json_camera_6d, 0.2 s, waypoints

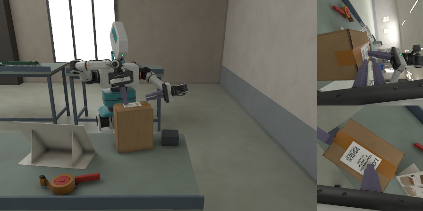R -216 -18 1631, 22 97 8, -74 22 -64, 0. L -74 -53 1660, -94 25 -22, -15 -91 -38, 14. Base. Camera 1592, 1 -94 -34
{"right": {"position": [-0.216, -0.018, 1.631], "rotation": [0.635, -0.081, -0.768, -0.740, 0.218, -0.636], "gripper": 0.000}, "left": {"position": [-0.074, -0.053, 1.660], "rotation": [0.293, 0.324, -0.899, -0.153, -0.913, -0.379], "gripper": 0.014}, "base": [0.000, 0.000, 0.000]}

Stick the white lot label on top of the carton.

{"right": {"position": [-0.182, -0.018, 1.642], "rotation": [0.637, -0.079, -0.767, -0.739, 0.220, -0.637], "gripper": 0.000}, "left": {"position": [-0.025, -0.076, 1.667], "rotation": [0.299, 0.324, -0.898, -0.153, -0.912, -0.380], "gripper": 0.014}, "base": [0.000, 0.000, 0.000]}
